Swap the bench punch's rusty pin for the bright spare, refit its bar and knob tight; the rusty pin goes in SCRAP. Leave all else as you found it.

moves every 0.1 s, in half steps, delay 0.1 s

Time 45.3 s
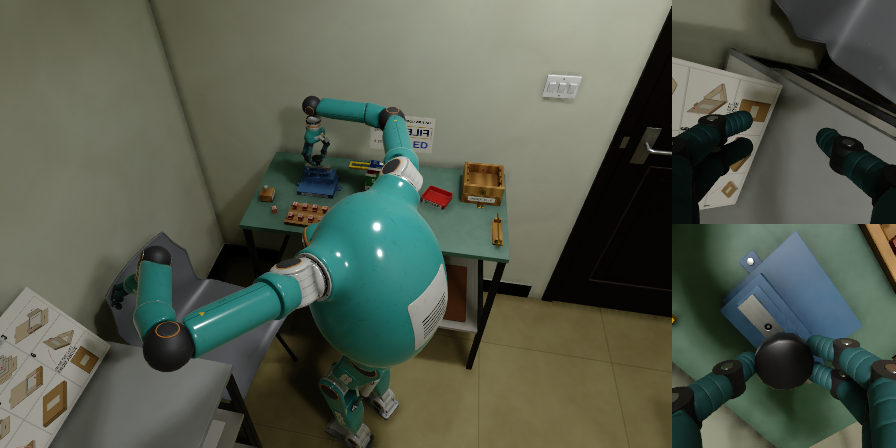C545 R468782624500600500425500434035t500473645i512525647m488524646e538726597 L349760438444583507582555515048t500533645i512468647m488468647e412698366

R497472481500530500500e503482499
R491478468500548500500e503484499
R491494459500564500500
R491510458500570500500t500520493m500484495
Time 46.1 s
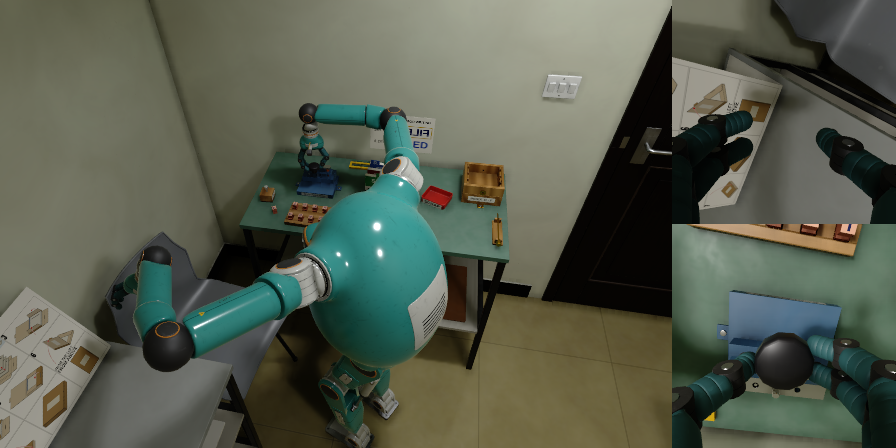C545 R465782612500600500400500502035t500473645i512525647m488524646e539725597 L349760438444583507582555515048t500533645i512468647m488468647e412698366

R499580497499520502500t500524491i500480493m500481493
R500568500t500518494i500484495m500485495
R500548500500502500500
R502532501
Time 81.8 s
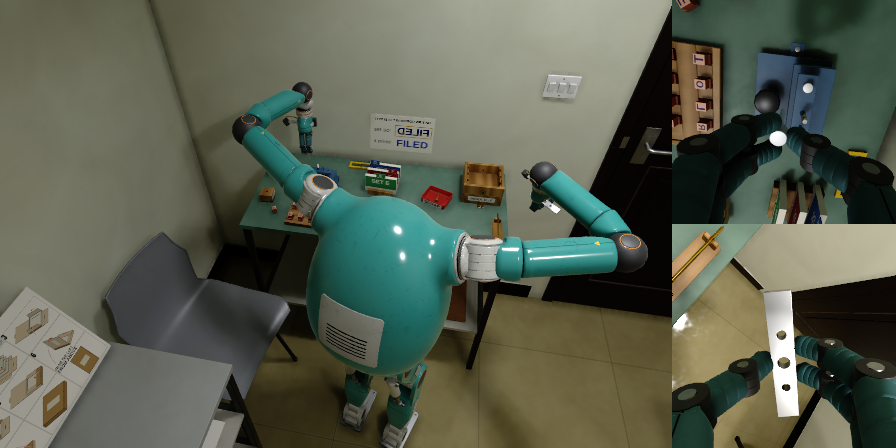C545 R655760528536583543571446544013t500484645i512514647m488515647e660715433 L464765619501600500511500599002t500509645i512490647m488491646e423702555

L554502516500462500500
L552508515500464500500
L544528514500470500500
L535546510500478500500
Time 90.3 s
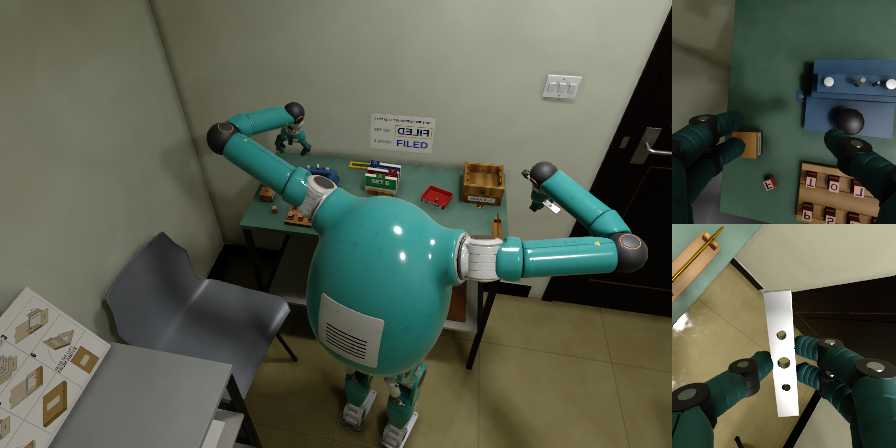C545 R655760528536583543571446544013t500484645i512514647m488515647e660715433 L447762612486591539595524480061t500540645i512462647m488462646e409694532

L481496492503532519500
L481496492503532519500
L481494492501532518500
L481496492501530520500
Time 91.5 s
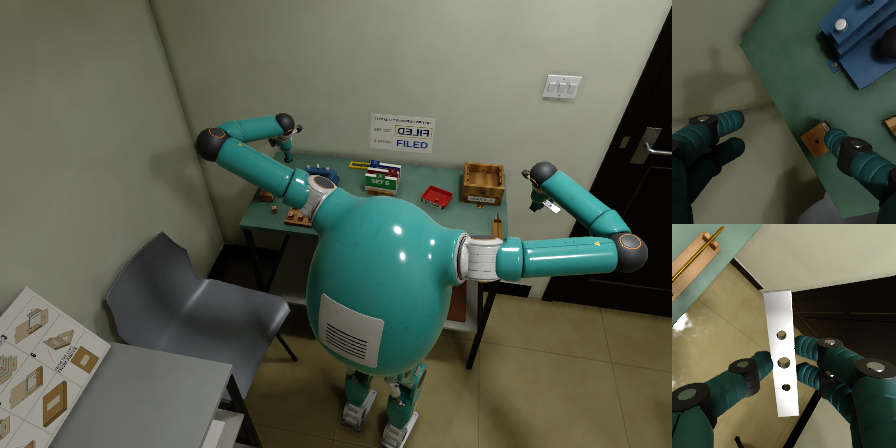C545 R655760528536583543571446544013t500484645i512514647m488515647e660715433 L437760608481583553552554434061t500540645i512462647m488462646e406689519

hold
hold
B500500504
B500501510
B500501517
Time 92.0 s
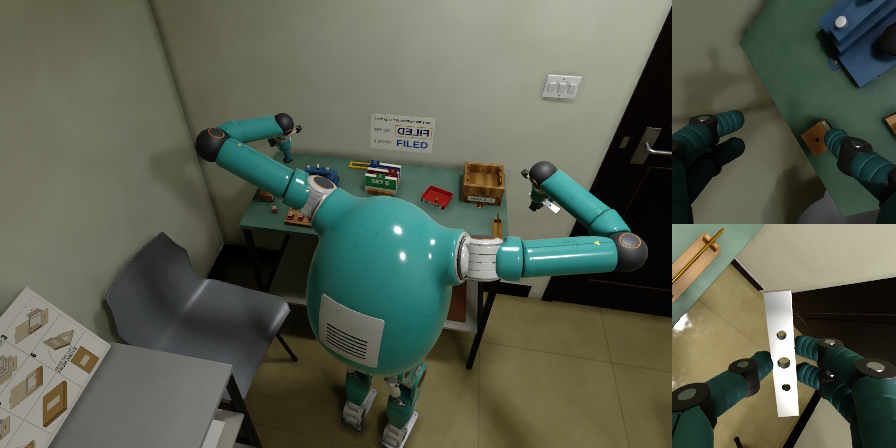C545 R654760529536583543571446545013t500484645i512514647m488515647e660715433 L436760607481583553552554434061t500540645i512462647m488462646e406689519

B501502524
B501502532
B501503539
B501503544
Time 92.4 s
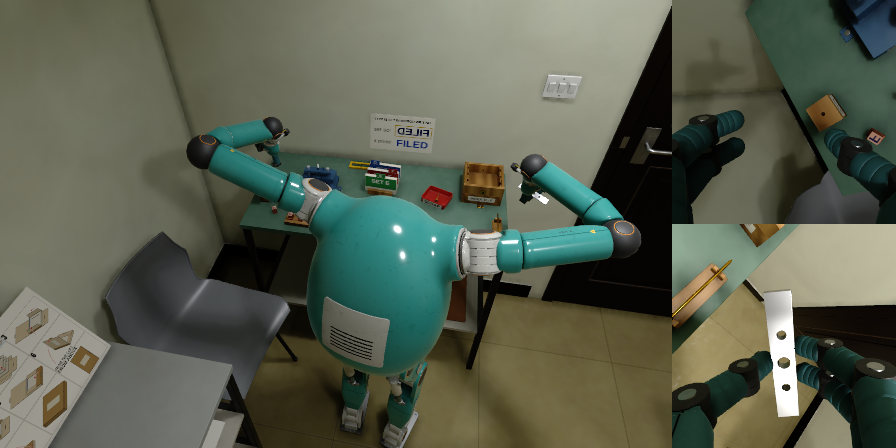C545 R648760540532583546567446550013t500484645i512514647m488515647e661715444 L423760601477583551557554438061t500540645i512462647m488462646e401689511

B501503550
B501504556
B501504561
B502505565
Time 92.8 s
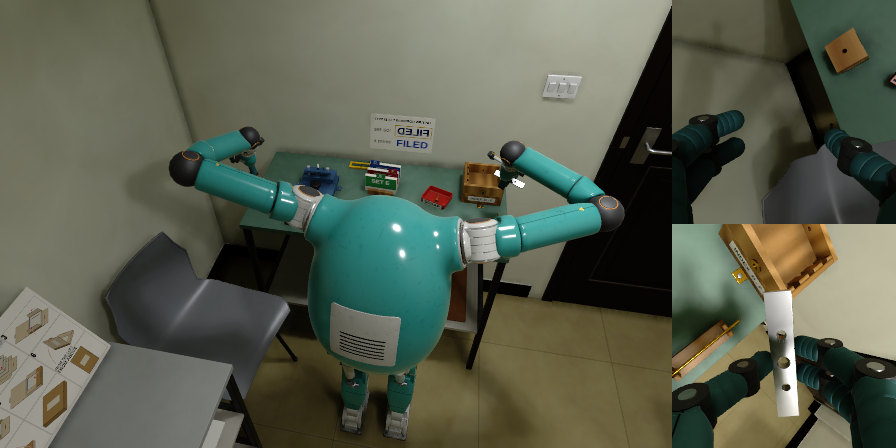C545 R632760560525583550558446561013t500484645i512514647m488515647e661715466 L401760584469583547566554448061t500540645i512462647m488462646e394689493

B502505570
B501505574
B501505577
B502505579
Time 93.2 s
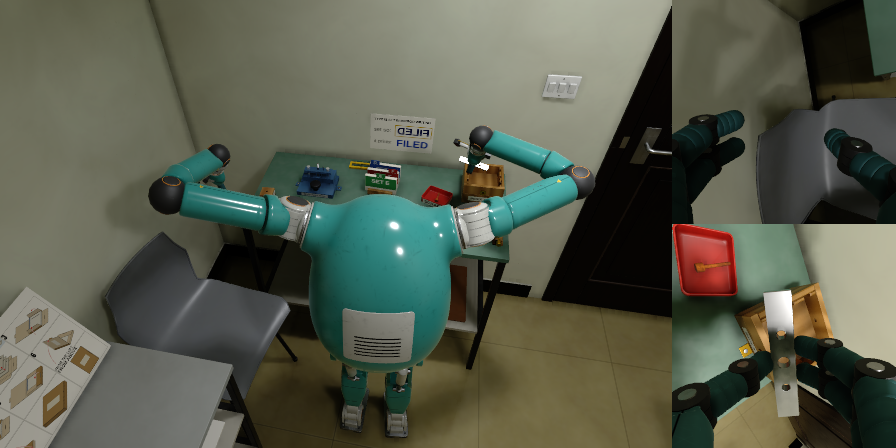C545 R606760583513583554544446572013t500484645i512514647m488515647e655715496 L375760556459583539576554464061t500540645i512462647m488462646e388689466

B502506581
B502506582
B502506583
B501506583
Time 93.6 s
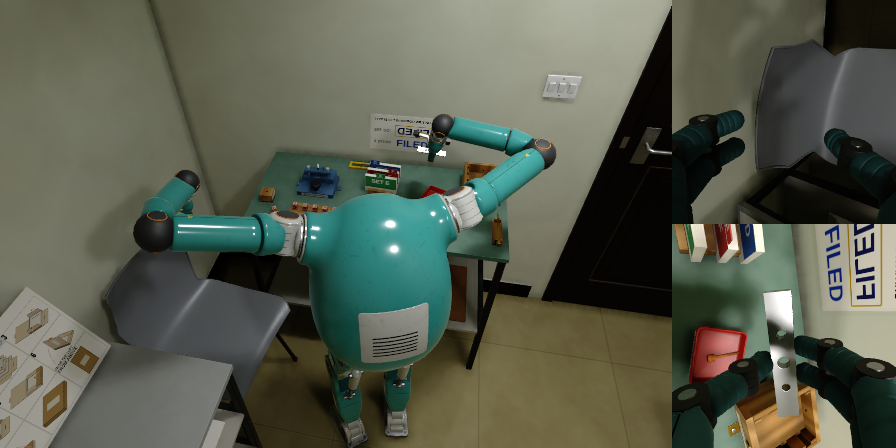C545 R571760602499583556525446580013t500484645i512514647m488515647e640715529 L354760518451583527582554484061t500540645i512462647m488462646e389689435

B501506582
B501505581
B502505579
B502505577
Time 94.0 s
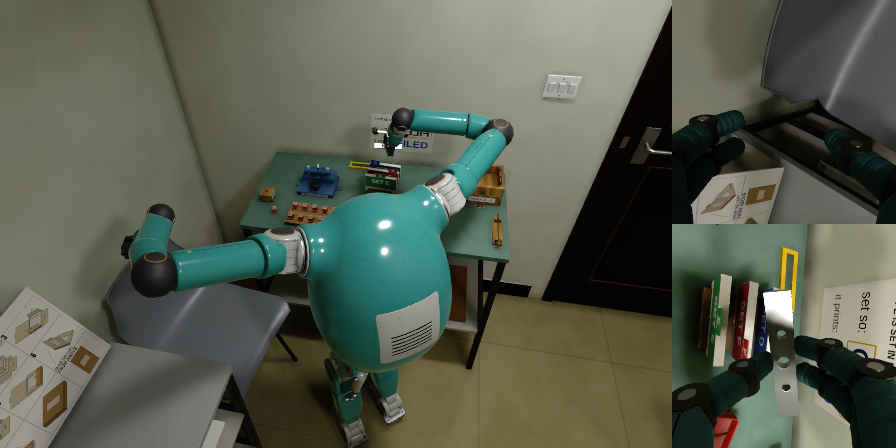C545 R532760610485583554504446584013t500484645i512514647m488515647e617715558 L343760476446583514584554505061t500540645i512462647m488462646e397689403

B502505574
B501505570
B501505566
B501504561
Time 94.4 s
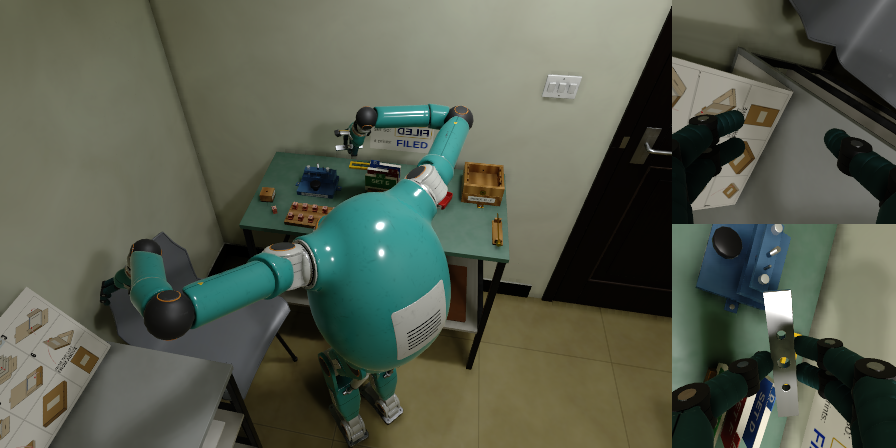C545 R497760610474583549485446583013t500484645i512514647m488515647e590715579 L342760437444583502581554523061t500540645i512462647m488462646e412689378

B501504556
B501504550
B501503545
B501502538
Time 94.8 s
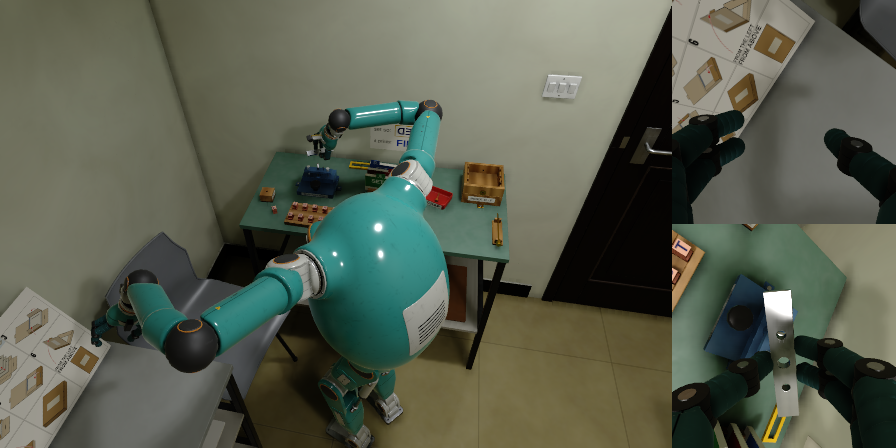C545 R471760605466583544472446579013t500484645i512514647m488515647e567715590 L347760408444583493576554536061t500540645i512462647m488462646e426689361

B501502532
B501502525
B501501518
B500501510
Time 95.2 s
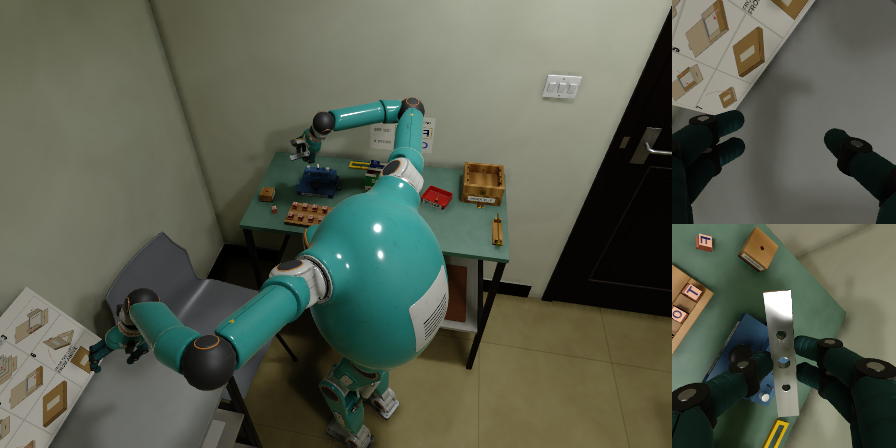C545 R457760600462583541464446576013t500484645i512514647m488515647e553715594 L352760393445583488572554543061t500540645i512462647m488462646e436689353

hold
hold
hold
hold
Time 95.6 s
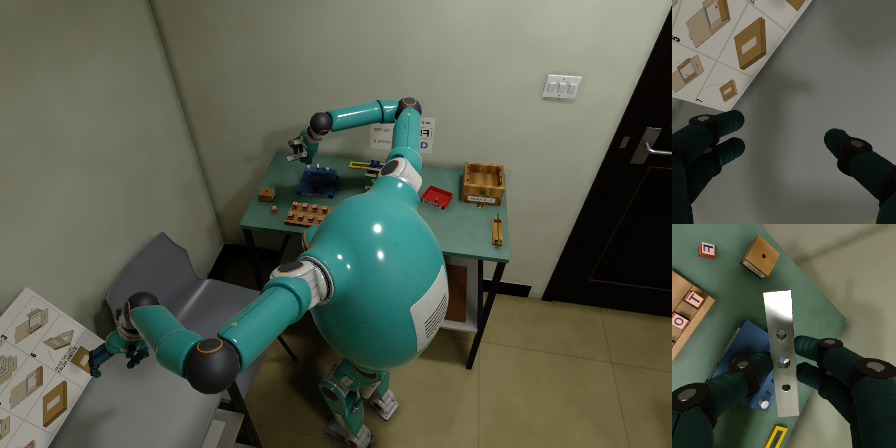C545 R456760600461583541464446576013t500484645i512514647m488515647e551715595 L352760391445583487572554544061t500540645i512462647m488462646e438689351

hold
hold
R514506519488510497500
R527514539476522495500
R538520554468530493500
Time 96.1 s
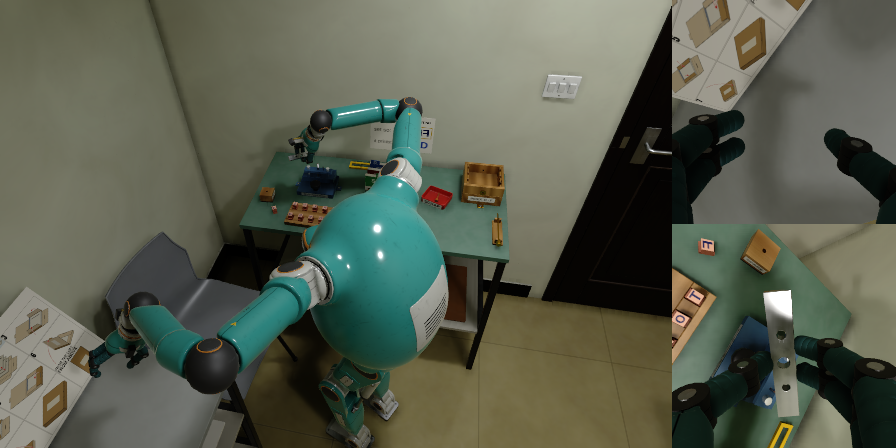C545 R458761602465586538467451581013t500484645i512514647m488515647e551715595 L352760391446583487572554544061t500540645i512462647m488462646e438689351

R544524561465536490500
R545524564466538488500
R545526564467540486500
R544528566467540485500
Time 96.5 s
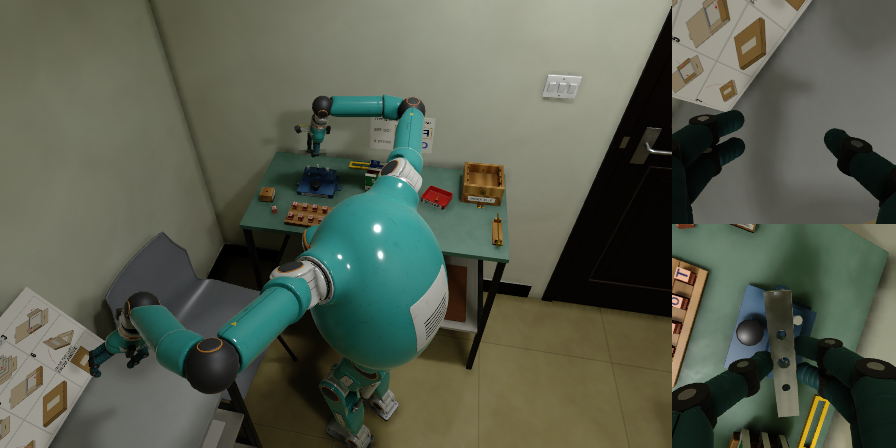C545 R467766615480595522489476596013t500484645i512514647m488515647e554715594 L352760391445583487572554544061t500540645i512462647m488462646e438689351

R542532562470538483500
R535542551476534484500
R528550537483530484500
R519550523489520489500
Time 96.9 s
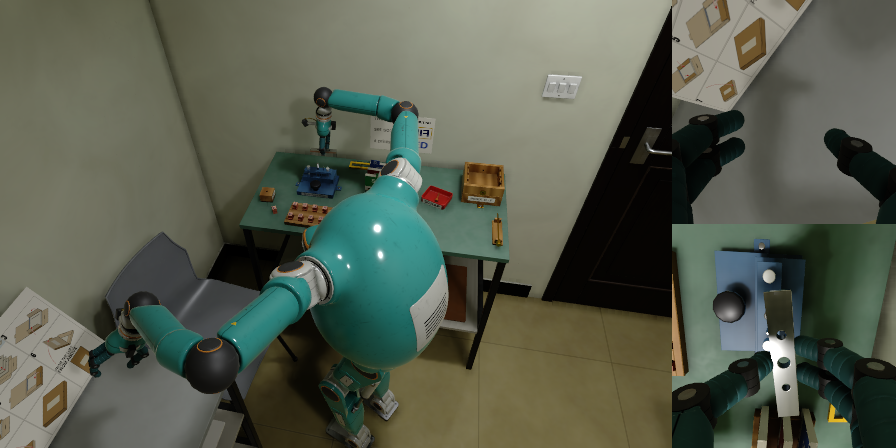C545 R476775627495600504514497599013t500484645i512514647m488515647e548719595 L352760391446583487572554544061t500540645i512462647m488462646e438689351

R508544512494512493500
R502526505
hold
hold
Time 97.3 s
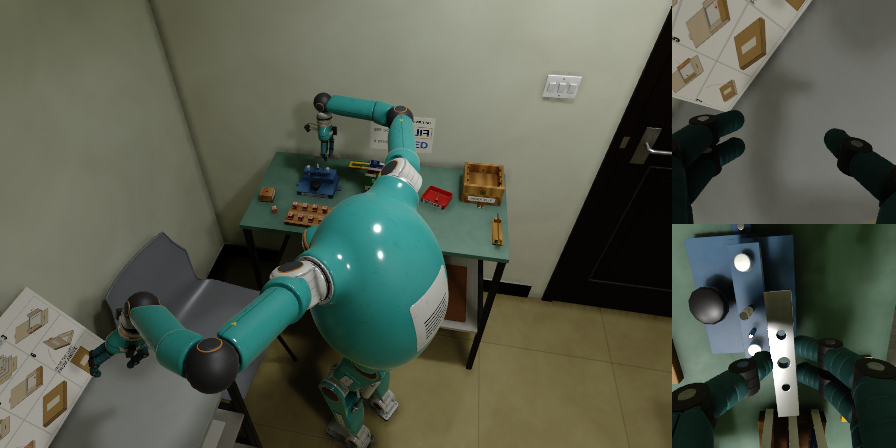C545 R478783630500600500522501598013t500484645i512514647m488515647e545724596 L352760391446583487572554544061t500540645i512462647m488462646e438689351

hold
R488500493
R476502486500502500500
R471502482
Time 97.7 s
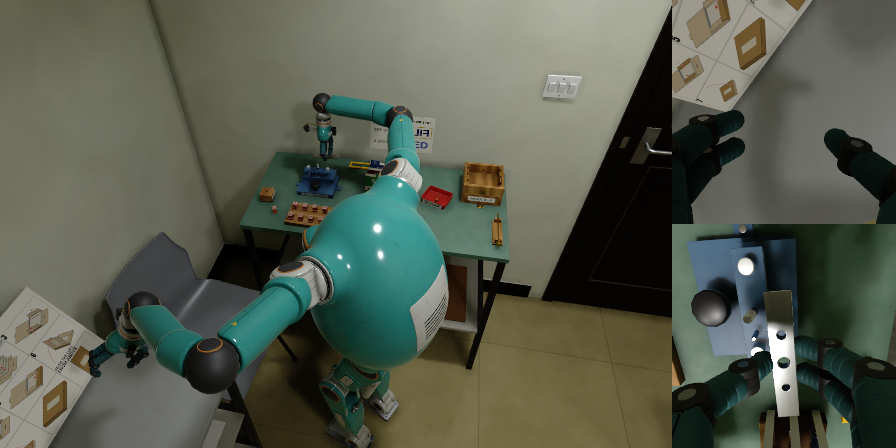C545 R476783629500600500522500598013t500484645i512514647m488515647e544724596 L352760391445583487572554544061t500540645i512462647m488462646e438689351

R471500482e480498502
R472500484
R476502486500502500500
R484506491
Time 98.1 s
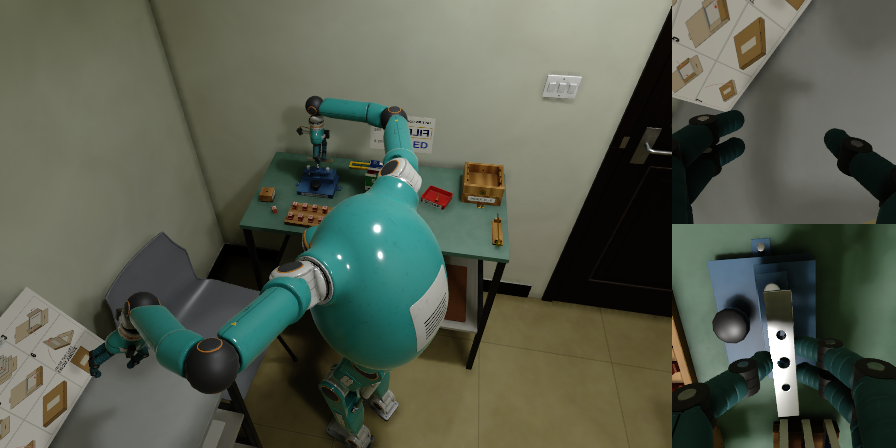C545 R470783625500600500523500597013t500484645i512514647m488515647e540724596 L352760391446583487572554544061t500540645i512462647m488462646e438689351

R493510495
R498508499
hold
hold
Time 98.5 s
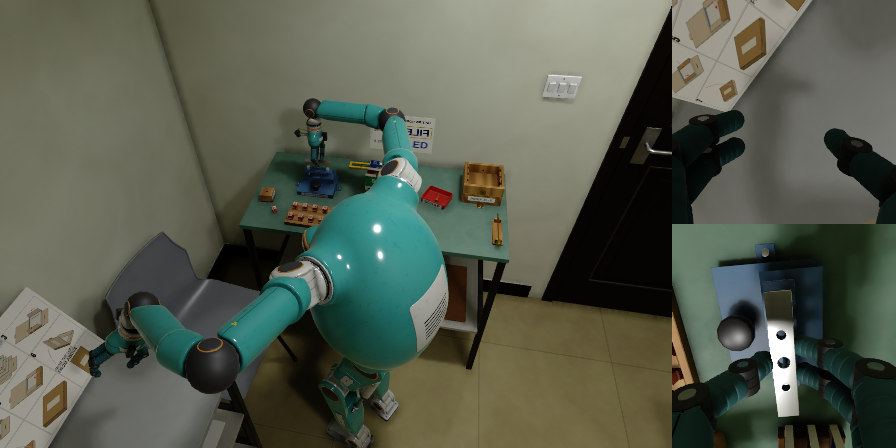C545 R468785624500600500524500597013t500484645i512514647m488515647e538726596 L352760391445583487572554544061t500540645i512462647m488462646e438689351

hold
R499502497
R499504497
R500506500
R500506500
R500506500
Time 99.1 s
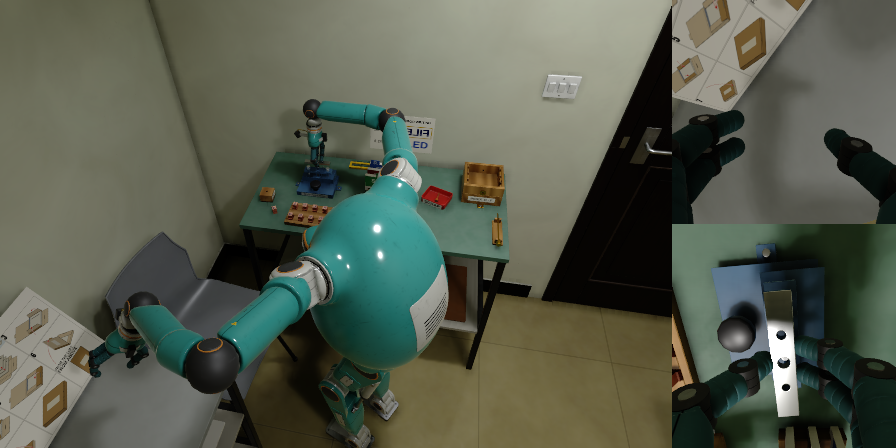C545 R468786624500600500524500597013t500484645i512514647m488515647e538726596 L352760391445583487572554544061t500540645i512462647m488462646e438689351

R500506500
hold
hold
hold
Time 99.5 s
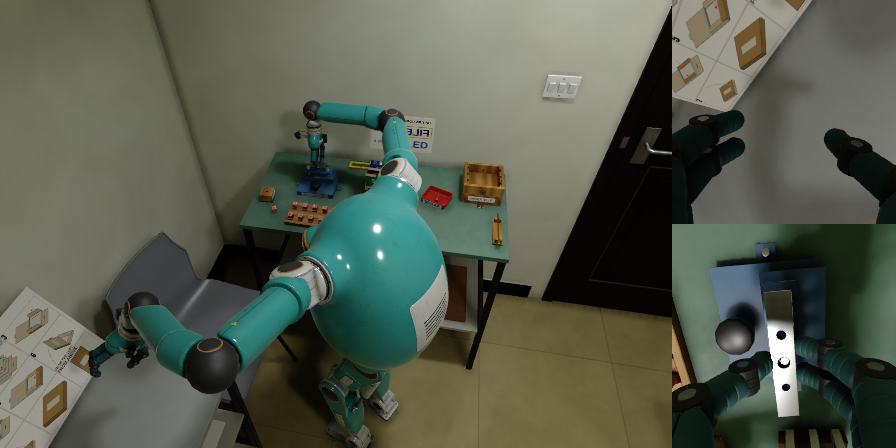C545 R468787624500600500524500597013t500484645i512514647m488515647e538727596 L352760391446583487572554544061t500540645i512462647m488462646e438689351

R500506500
R502514501
R502518501
R500516500
R500508500
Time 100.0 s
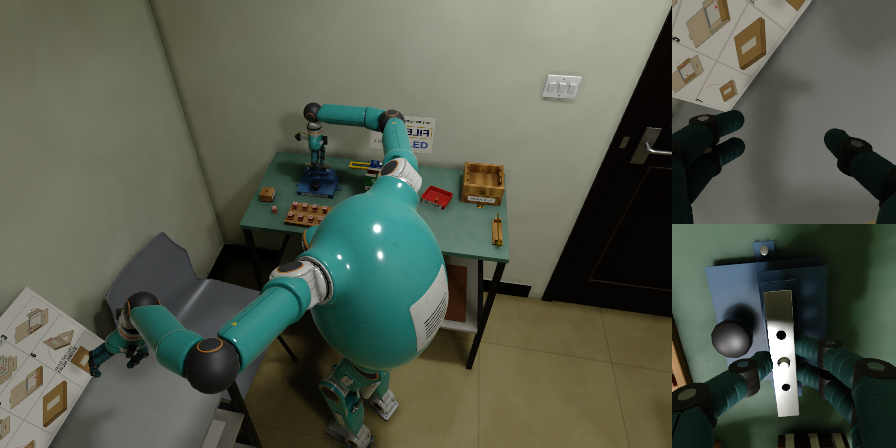C545 R468789624500600500524500597013t500484645i512514647m488515647e538728596 L352760391446583487572554544061t500540645i512462647m488462646e438689351

hold
hold
R500502500t500507498i500493498m500494498
R500500500500498500500t500502499i500498499m500498499
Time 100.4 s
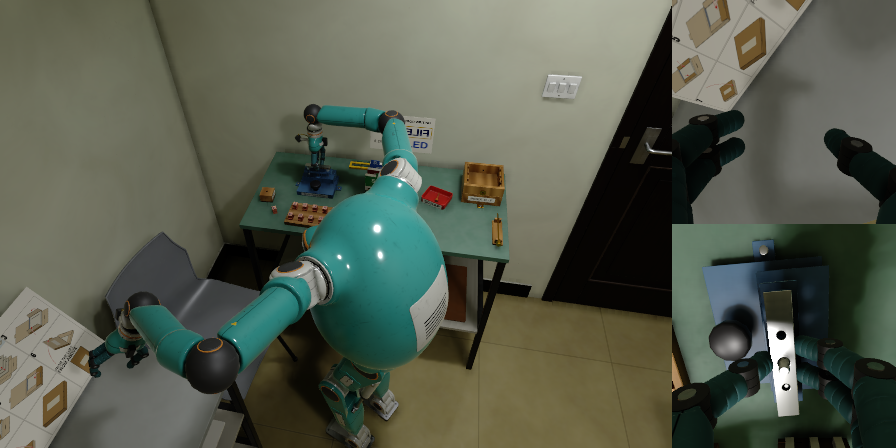C545 R468791624500600500524500597013t500484645i512514647m488515647e538728596 L352760391445583487572554544061t500540645i512462647m488462646e438689351

R500500500t500499500i500501500m500501500
Rt500498500i500502500m500502500
Rt500497500i500503500m500504500
R500496500t500496500i500504500m500505500
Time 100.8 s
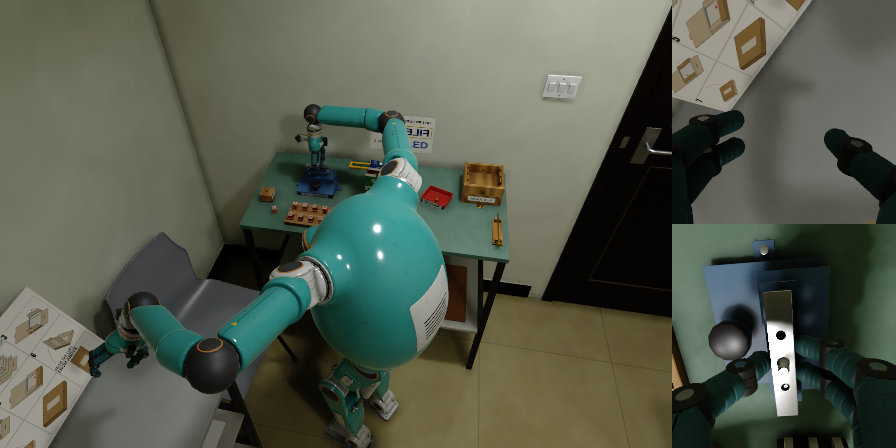C545 R468791624500600500523500597017t500482646i512516647m488517647e538728596 L352760391446583487572554544061t500540645i512462647m488462646e438689351

R500476500t500488500i500513500m500512500
R499456497500494500500t500482500i500519499m500518500
R497460490500466500500t500485500m500514500
R495478481500436500500m500509500
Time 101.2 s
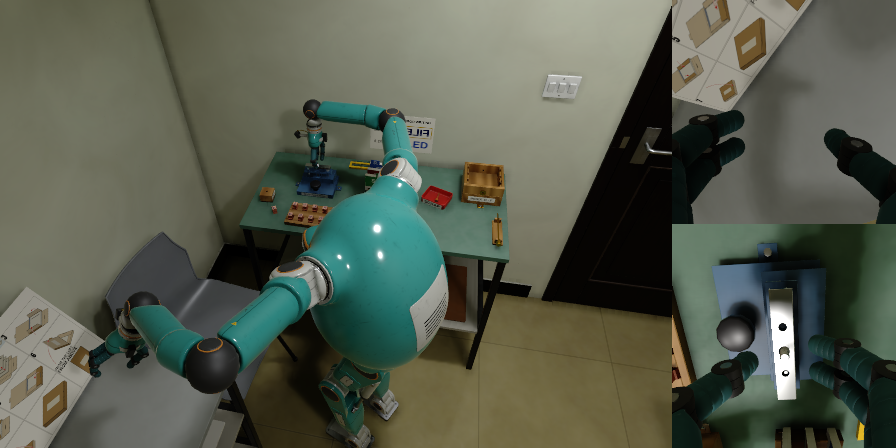C545 R468784624500600500518500598045t500468646i512530647m488530647e538726596 L352760391445583487572554544061t500540645i512462647m488462646e438689351

R495492476500420500500i500504500
R493498474500414500500i500501500
R493500474498414499500e500494500
R495500474498414499500
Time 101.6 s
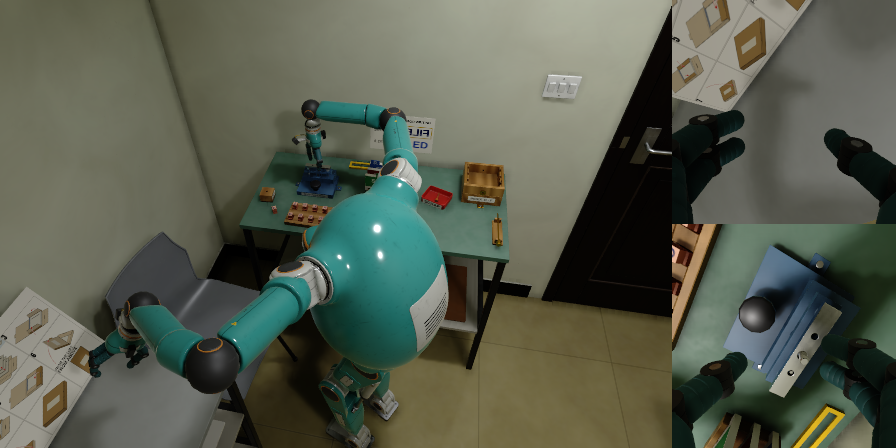C545 R467783618500600500459500591056t500463646i512536647m488536647e539725596 L352760391446583487572554544061t500540645i512462647m488462646e438689351

R495500474500414500500
R495504474500414500500
R495514476500418500500
R494528478500426500500
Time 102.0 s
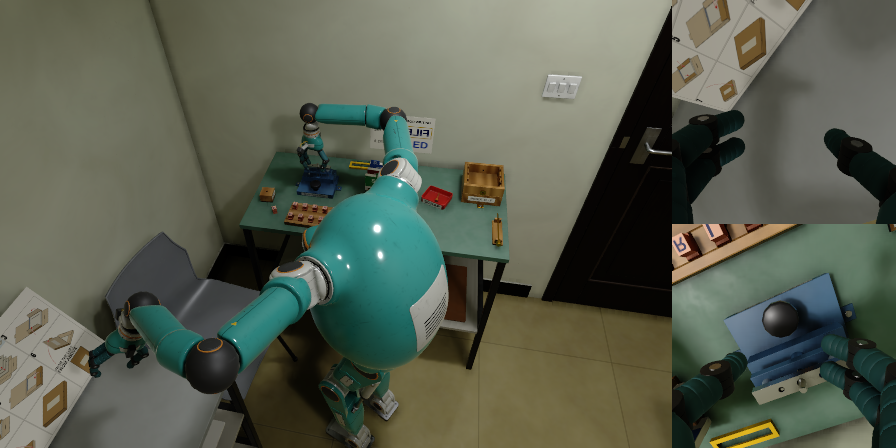C545 R466783613500600500412500547056t500463646i512536647m488536647e539725596 L352760391445583487572554544061t500540645i512462647m488462646e438689351

R497540486500454500500
R500542496500482500500
R500528500
hold
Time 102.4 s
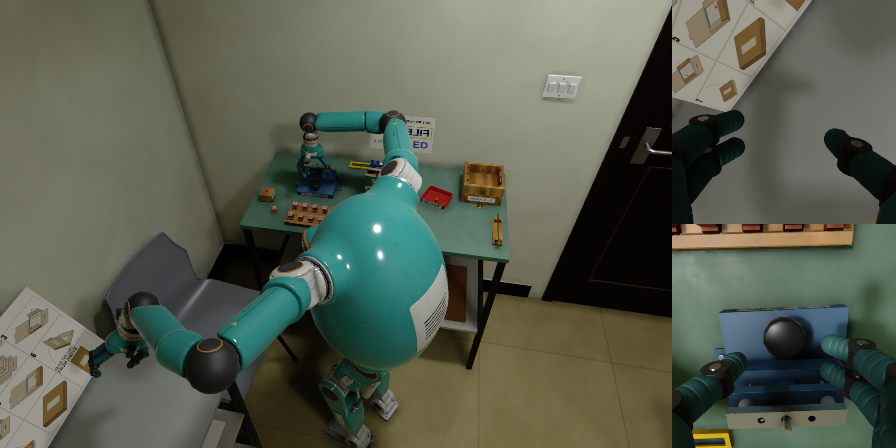C545 R465791610500600500402500520056t500463646i512536647m488536647e539728596 L352760391446583487572554544061t500540645i512462647m488462646e438689351

hold
hold
R500516500
R501534503
R502542501
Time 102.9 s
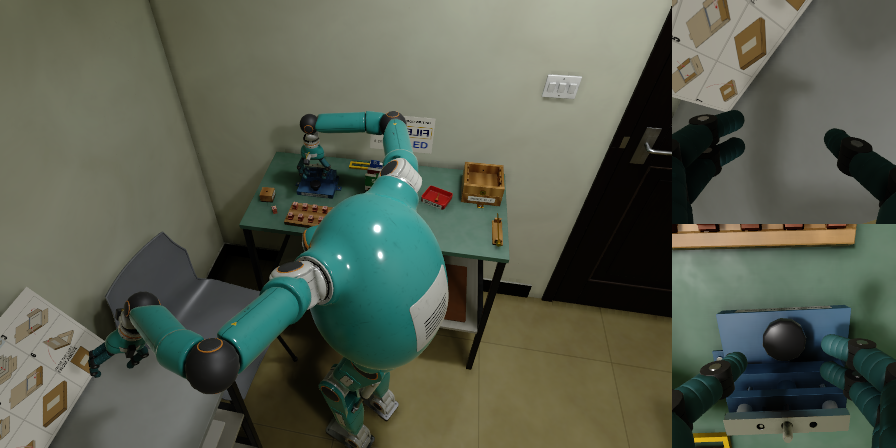C545 R465793610500600500402500520056t500463646i512536647m488536647e539729596 L352760391445583487572554544061t500540645i512462647m488462646e438689351

R500538500
R500534500
R502528501e496506498
R500516500
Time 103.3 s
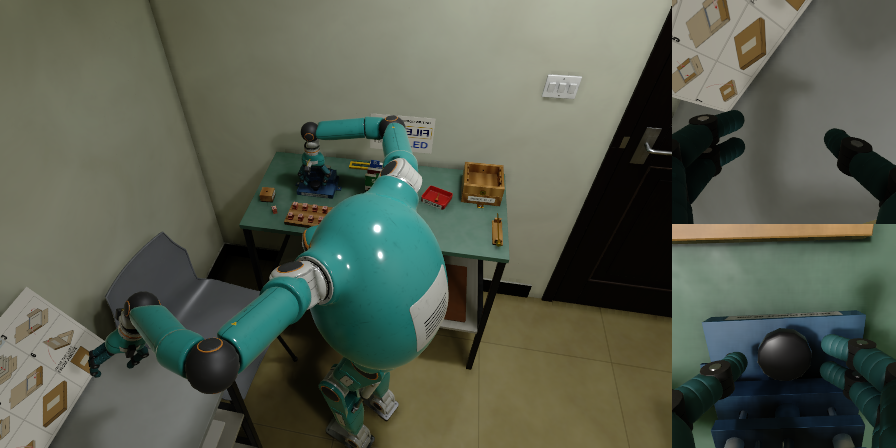C545 R465802610500600500402500521056t500463646i512536647m488536647e538733596 L352760391446583487572554544061t500540645i512462647m488462646e438689351

hold
R501502498
hold
Rt500504500i500496500m500496500
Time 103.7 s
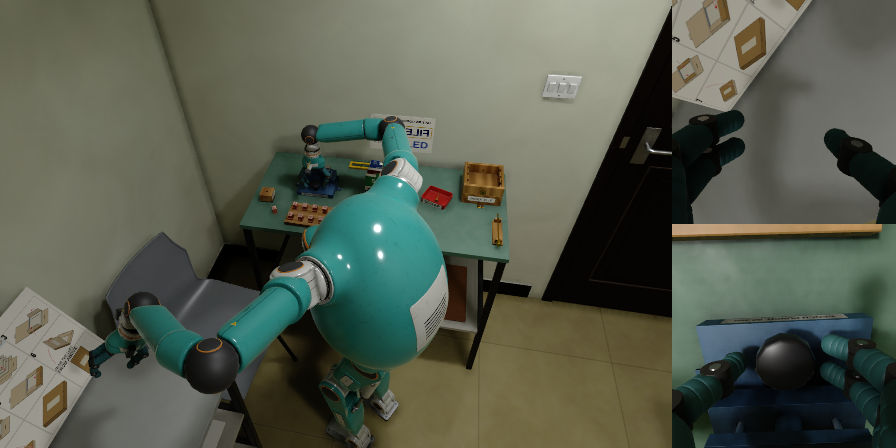C545 R466804610500600500402500521056t500463646i512536647m488536647e538733596 L352760391446583487572554544061t500540645i512462647m488462646e437689351

Rt500505500i500495500m500495500
R500502500t500505500i500495500m500495500
Rt500505500i500495500m500495500
Rt500505500i500495500m500494500
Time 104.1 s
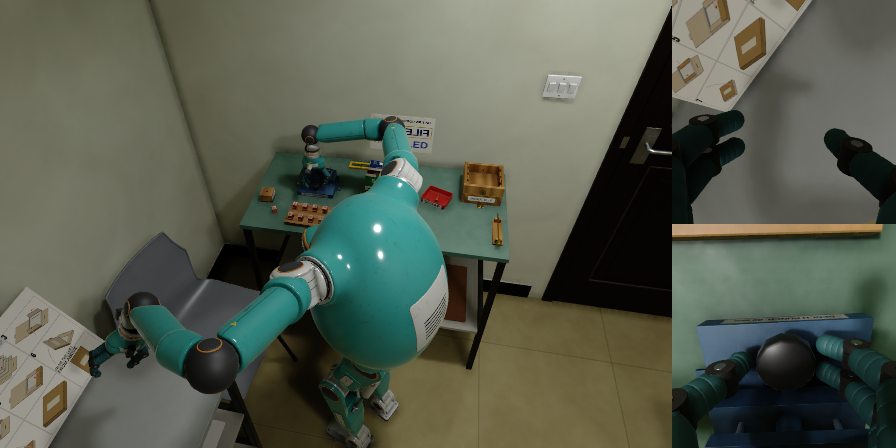C545 R466804610500600500402500521047t500467646i512532647m488531647e538733596 L352760391446583487572554544061t500540645i512462647m488462646e437689351

Rt500505500i500495500
Rt500506500i500495500m500494500
Rt500501500i500495500m500499500
Rt500506498i500496499m500495499
Rt500516494i500489496m500488496
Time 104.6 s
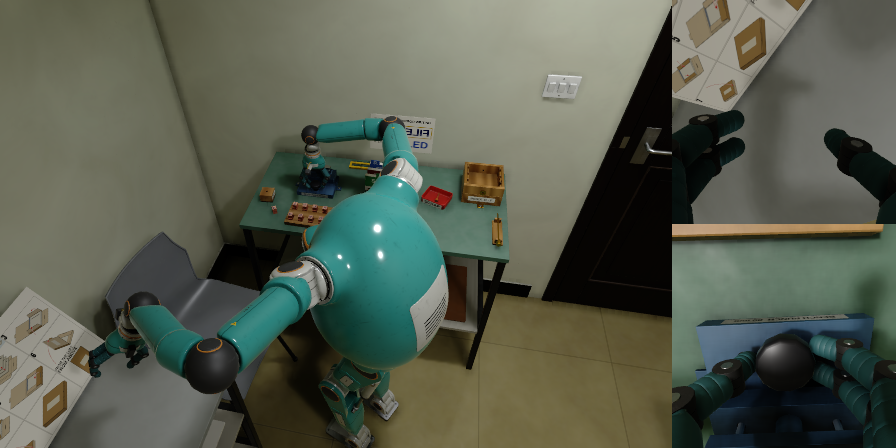C545 R466804610500600500402500521038t500472646i512527647m488527647e538734596 L352760391445583487572554544061t500540645i512462647m488462646e438689351

Rt500526490i500482494m500480494
Rt500527489i500480493m500479493
Ri500479494m500478493
hold
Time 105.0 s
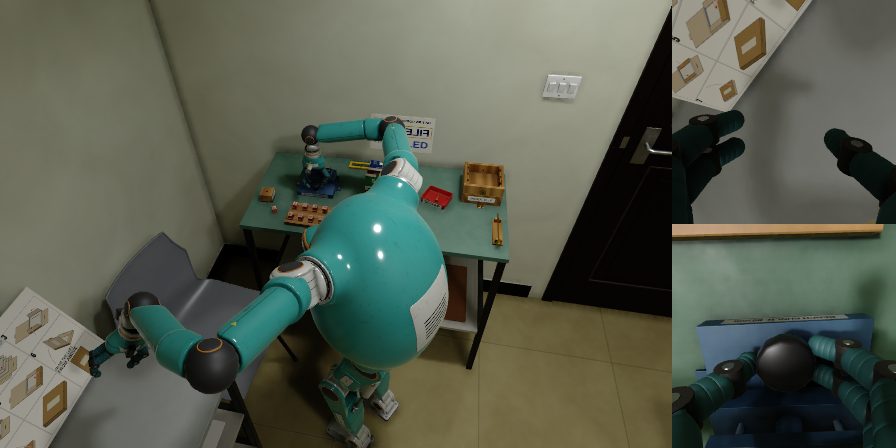C545 R466804610500600500402500521035t500474645i512526646m488526647e538734596 L352760391445583487572554544061t500540645i512462647m488462646e437689351

hold
Ri500479493
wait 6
R500494500
R500470500
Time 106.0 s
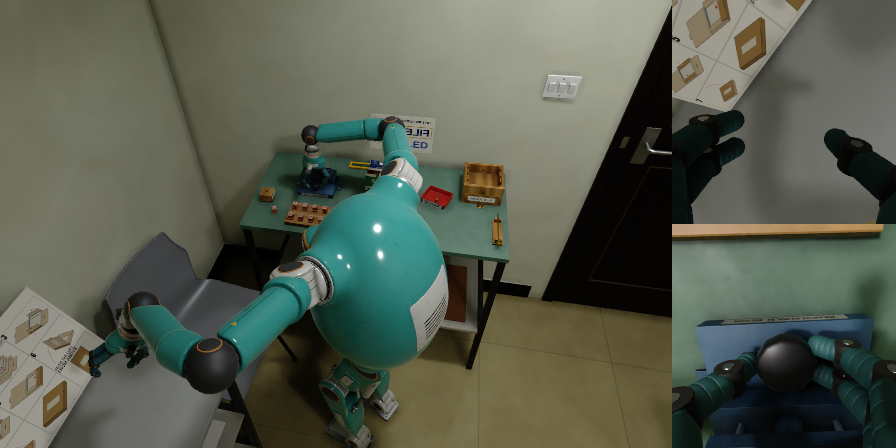C545 R466804610500600500402500521035t500474645i512526646m488526647e538734596 L352760391445583487572554544061t500540645i512462647m488462646e438689351

R500444500
R502432501500492500500
R500434500498478499500
R499446502499458497500
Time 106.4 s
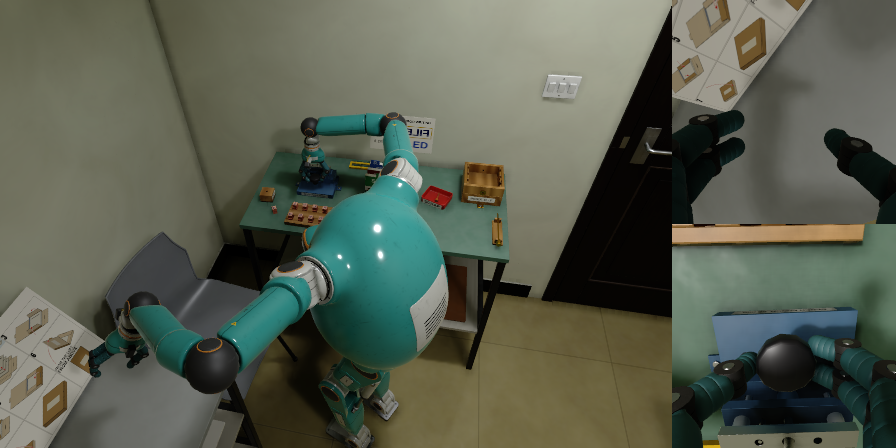C545 R466794610499600500402499518035t500474645i512526646m488526647e539729596 L352760391445583487572554544061t500540645i512462647m488462646e438689351

R499458502500440500500
R500466500500432500500
R500468500500430500500
R498472504500430500500
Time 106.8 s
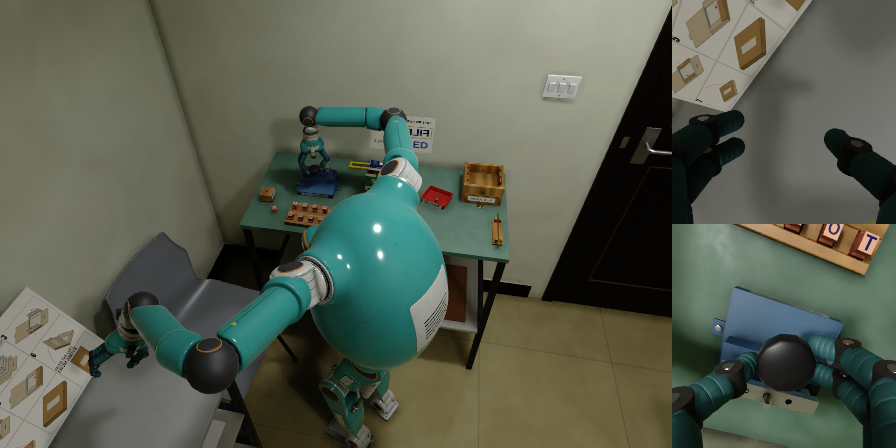C545 R466784611500600500403500478035t500474645i512526646m488526647e539725596 L352760391446583487572554544061t500540645i512462647m488462646e437689351

R497478507500430500500
R498482510501430498500e496486500
R498484510501430498500
R497488512500430500500
